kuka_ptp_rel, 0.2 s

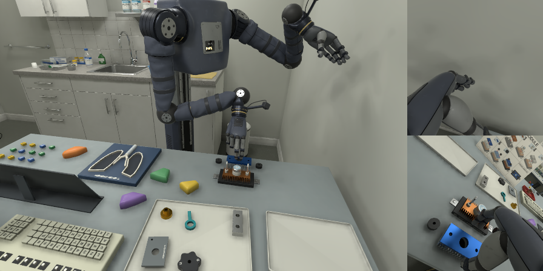R joints -5 -1 -43 111 -44 -110 87, 346 -84 66, 0 0 -100, 52 -86 0, 67, tips 15 6 125, 24 88 125, 6 88 125, -10 41 66, -21 39 60. L joints 51 38 -36 134 24 -113 126, 531 183 420, 60 -45 -66, -50 -86 13, 96, tips 15 12 123, 21 -106 124, 4 -106 125, -13 -107 122, -28 -104 102. Torso joints 855. Base. Camera 758 -741 535, -60 65 -46, 73 68 0

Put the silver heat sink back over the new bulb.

R: PTP_REL {A1 -0.68, A2 0.20, A3 0.60, A4 -3.05, A5 0.58, A6 3.15, A7 2.15}
R: GRIP(67.0)
